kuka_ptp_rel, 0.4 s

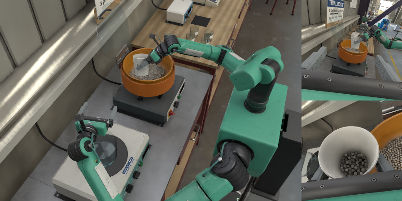R joints 48 53 -33 115 -118 67 43, 657 -256 384, 69 40 -60, 20 -91 -37, 83. L joints 52 46 -18 100 -59 66 -38, 610 215 558, 21 -97 -9, -98 -21 1, 110. Torso joints 783. Camera 123 825 1438, 27 -61 -74, -92 -40 -1

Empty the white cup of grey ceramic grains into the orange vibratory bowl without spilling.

R: PTP_REL {A1 -0.36, A2 -0.21, A3 0.66, A4 -0.54, A5 0.39, A6 0.10, A7 2.27}
R: GRIP(79.9)
